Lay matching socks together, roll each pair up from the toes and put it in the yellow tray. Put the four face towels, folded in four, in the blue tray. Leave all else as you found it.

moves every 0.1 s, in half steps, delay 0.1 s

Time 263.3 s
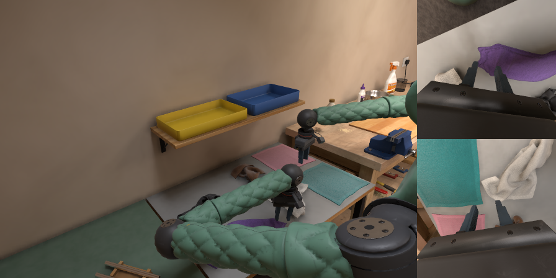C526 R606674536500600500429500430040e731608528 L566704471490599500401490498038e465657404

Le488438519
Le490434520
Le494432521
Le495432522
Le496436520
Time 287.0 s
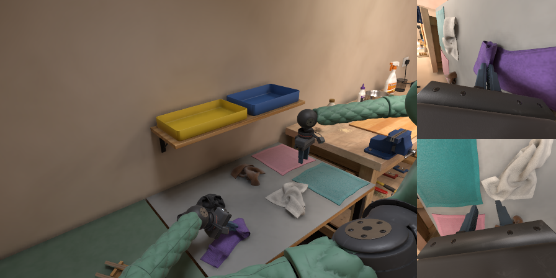C526 R606674536500600500429500430040e731608528 L516706464568562539446578470005e441640326

L487508495505496493500
L491504496
L497500497501498498500
hold
hold
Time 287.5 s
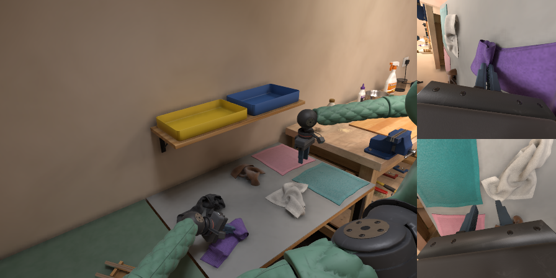C526 R606674536500600500429500430040e731608528 L514707463569559542450581470004e442642322

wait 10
L503496499500500500510
L504492500
L506492500
L504492502500500500510e498498514
L504492502
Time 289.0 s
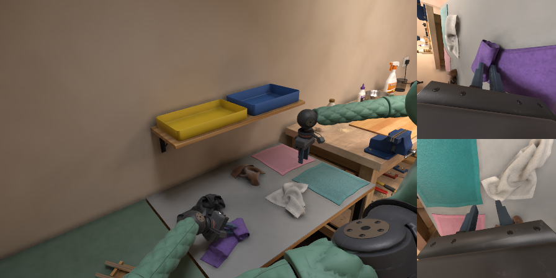C526 R606674536500600500429500430040e731608528 L515707463569559542450581470023e442642323

L502492501
L494492493
L484492487499500502500
L478492485498500504500
L478492485498500504503
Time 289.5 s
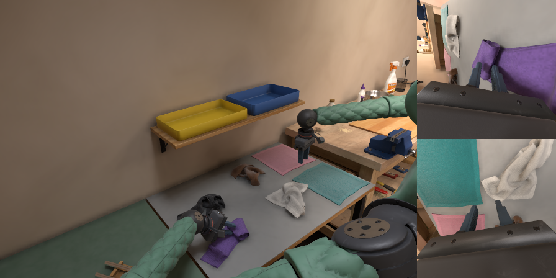C526 R606674536500600500429500430040e731607528 L512705462569559542449580469023e442640322

L478494485
L480492485498500504505
L492486493493500512500
L504476502487500523500
L511472505482502527500e487464549
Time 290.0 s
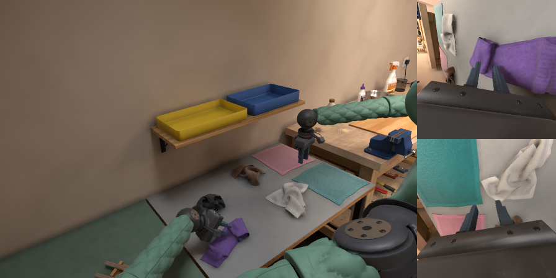C526 R606674536500600500429500430040e731607528 L508703459564566539444575466028e441637319

L513470505482500527505e488466551
L511472505484500528500e490468552
L513472505484500528500e491470559
L520480510484502528500
L531494515482504529504
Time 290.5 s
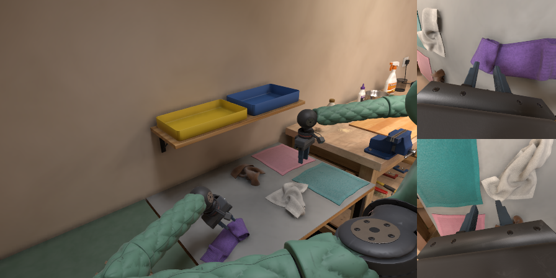C526 R606674536500600500429500430040e731608528 L511696461545585528427553457033e439627330

L536498517482504529500
L538496518483504530500
L536496517483506530500
L534496516483506530504
L536496517483504532500e517474617
